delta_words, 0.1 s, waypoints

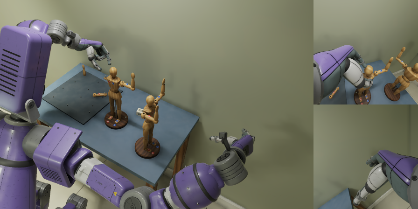R 288 734 589, -22 57 79, 96 0 27, 96, tips 15 -12 123, 21 106 124, 4 106 125, -13 107 122. L -177 735 940, 48 78 -40, -62 -2 -79, 23, tips 15 -20 124, 15 -74 125, 6 -44 74, -10 -40 66. Base. Camera 1094, 4 71 70, 100 -6 0

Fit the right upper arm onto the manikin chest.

R left 1i500500500r500500500 L left 12 up 1 away 14 ccw 9 tipleft 2 close 3t500499500i500503500m500500499r500500501 B500499500
